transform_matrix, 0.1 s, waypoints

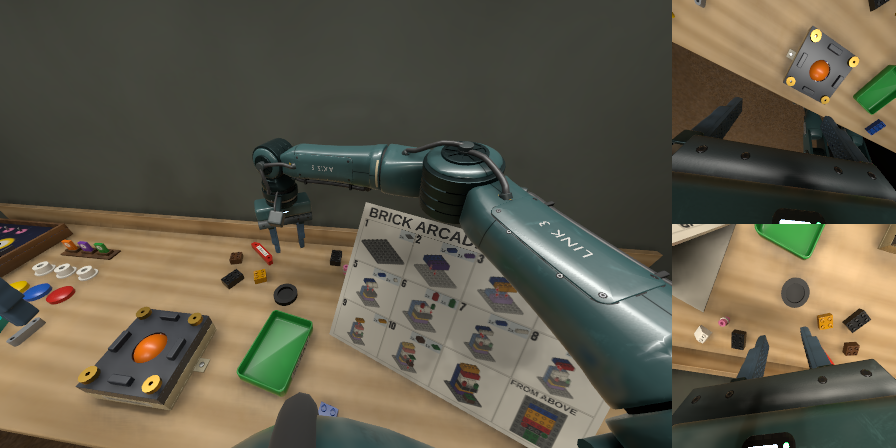R 533 41 990, 0 -1 -100, -18 98 -1, 45. L 321 398 1102, 1 -1 -100, 0 -100 1, 110. Base. Camera 116 -12 1349, 80 -11 -59, -14 -99 0
right matrix: -0.983 -0.185 0.002 0.533 -0.185 0.983 -0.006 0.041 -0.001 -0.006 -1.000 0.990; gripper: 0.045
left matrix: 1.000 0.001 0.010 0.321 0.001 -1.000 -0.010 0.398 0.010 0.010 -1.000 1.102; gripper: 0.110
base: 0.000 0.000 0.000

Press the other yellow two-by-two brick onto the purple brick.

right matrix: -0.982 -0.191 0.003 0.533 -0.191 0.982 -0.006 0.042 -0.002 -0.006 -1.000 0.990
left matrix: 1.000 0.001 0.000 0.320 0.001 -1.000 -0.001 0.398 0.000 0.001 -1.000 1.102
base: 0.007 0.029 0.001
